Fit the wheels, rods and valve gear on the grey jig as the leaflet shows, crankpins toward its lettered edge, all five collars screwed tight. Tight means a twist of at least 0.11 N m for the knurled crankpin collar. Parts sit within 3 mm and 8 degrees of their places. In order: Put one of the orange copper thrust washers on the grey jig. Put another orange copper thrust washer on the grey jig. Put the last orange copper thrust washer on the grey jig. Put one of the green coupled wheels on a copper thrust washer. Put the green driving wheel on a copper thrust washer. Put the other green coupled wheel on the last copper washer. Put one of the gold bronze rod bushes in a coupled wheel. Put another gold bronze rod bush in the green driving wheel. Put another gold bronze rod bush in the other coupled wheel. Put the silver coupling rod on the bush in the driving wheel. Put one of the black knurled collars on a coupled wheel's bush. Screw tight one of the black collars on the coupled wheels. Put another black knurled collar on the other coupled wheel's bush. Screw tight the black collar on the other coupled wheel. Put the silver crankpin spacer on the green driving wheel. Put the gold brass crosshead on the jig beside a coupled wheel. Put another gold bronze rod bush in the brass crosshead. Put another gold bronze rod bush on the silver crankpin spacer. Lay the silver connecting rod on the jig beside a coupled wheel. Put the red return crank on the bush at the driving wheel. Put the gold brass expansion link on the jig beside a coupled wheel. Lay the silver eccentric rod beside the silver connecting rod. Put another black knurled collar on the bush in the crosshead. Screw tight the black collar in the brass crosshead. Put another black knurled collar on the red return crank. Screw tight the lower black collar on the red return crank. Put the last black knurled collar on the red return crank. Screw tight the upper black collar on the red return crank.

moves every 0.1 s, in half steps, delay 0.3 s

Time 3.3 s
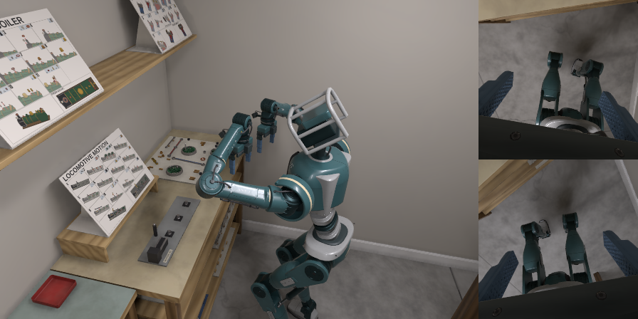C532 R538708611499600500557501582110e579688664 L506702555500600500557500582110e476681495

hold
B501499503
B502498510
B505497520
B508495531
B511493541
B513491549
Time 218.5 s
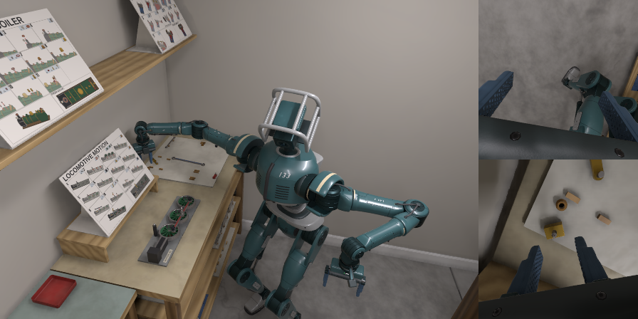C532 R378757642499600499588501547043e453705645 L600769453500600500406500535110e666706489

hold
R500500500
hold
hold
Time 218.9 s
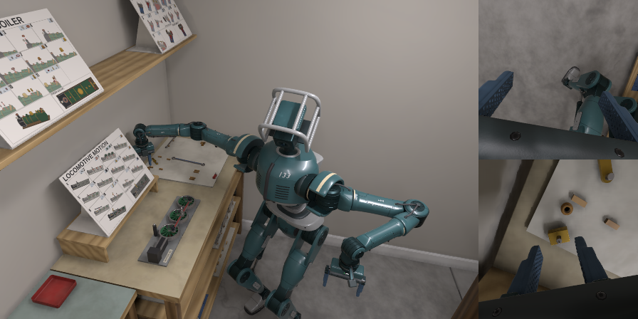C532 R377760642499600499588501547043e453705644 L600769453500600500406500535110e666706489

R500514500
R500530500
R502538501
R502538501
R500530500
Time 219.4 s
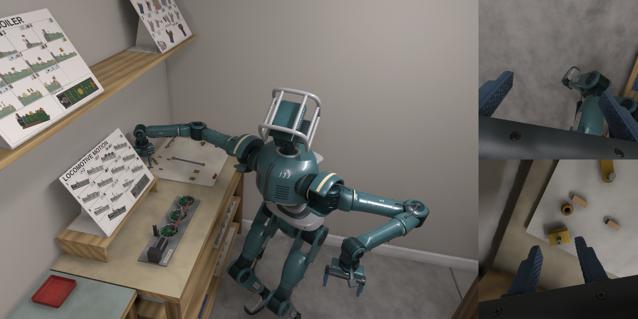C532 R377763642499600499588502547043e452706643 L600769453500600500406500535110e666706489

R500522500
R500512500
hold
hold
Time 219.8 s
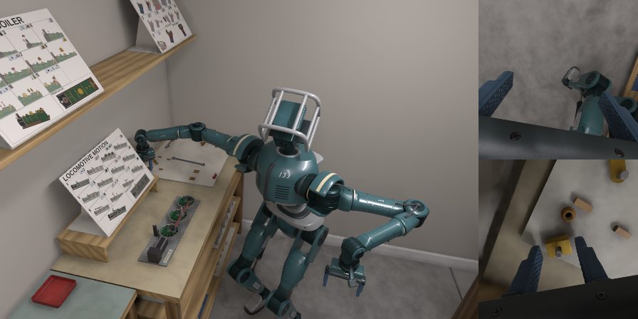C532 R377769642499600499588501547043e452706643 L600769453500600500406500535110e666706489

R500500500500500500473
hold
hold
hold
hold
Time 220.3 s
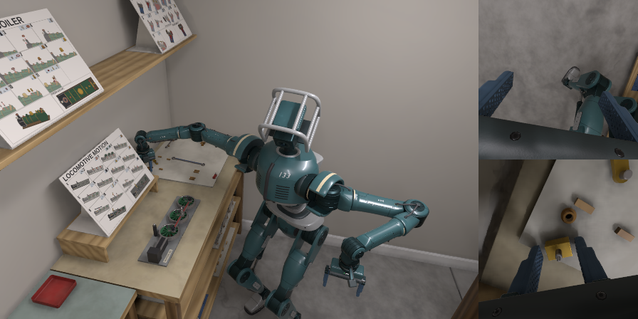C532 R377770642499600499588501547038e452707643 L600769453500600500406500535110e666706489

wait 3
R500494500
R502482499
R507454498
R518430494500498500500
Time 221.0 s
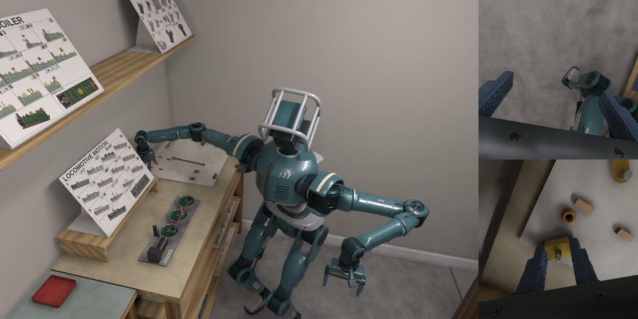C532 R377769642499600499588501547029e452707643 L600769453500600500406500535110e666706489

R551422487500490500500
R585430475500482500500
R611456465500472500500e588468567
R621482452499460498500e592478560
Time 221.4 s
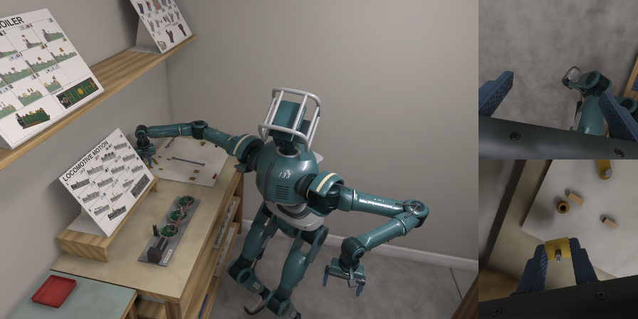C532 R380759641499600499588502548029e454705646 L600769453500600500406500535110e666706489

R610498430499452498500
R594502405497446497500
R574504387499440496500
R554500376499436498500
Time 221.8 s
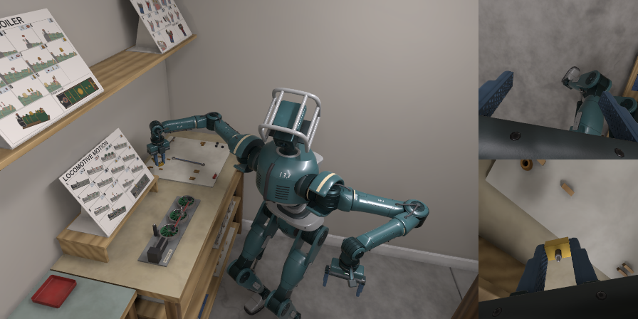C532 R405751632498600500571502570029e475698661 L600769453500600500406500535110e666705489

R537502371499432498500e451518474
R526502366499428498500
R512500369499428498500
R506500371501430498500
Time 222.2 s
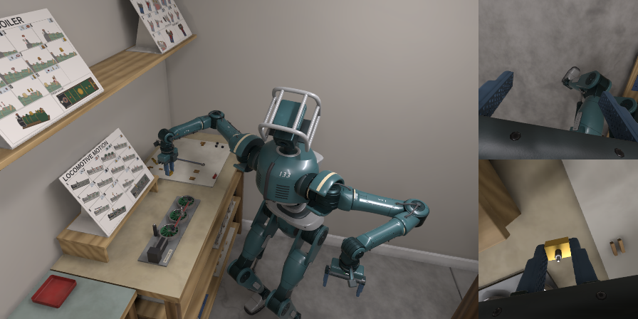C532 R417751611499600499539501592029e475697661 L600769453500600500406500535110e666705489

R504502371500430500500
R503500372498430499500
R501500372498430499500
R502500370498430499500
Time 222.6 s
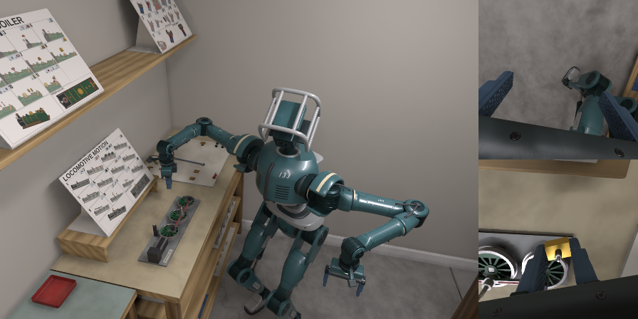C532 R420752580500600500482500598029e455704646 L600769453500600500406500535110e666706489

R503500366499430502500e437522386
R503500366499434502500e449514383
R501500366499438502500e458510377
R502500368500442500500e469504376
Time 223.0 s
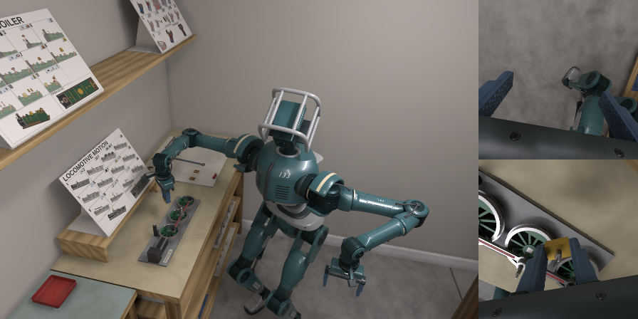C532 R421752557501600499441501581029e444709630 L600769453500600500406500535110e666706489

R503500374498450499500e481506379
R502500385498458501500e491502388
R500504401498470501500
R500510413498476501500
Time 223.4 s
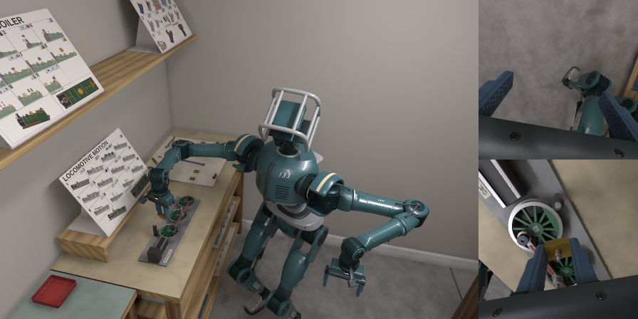C532 R422751526500600500410500544029e434711598 L600769453500600500406500535110e666706489

R499518434499482502500
R500524454500488500500
R500524477
R498522491
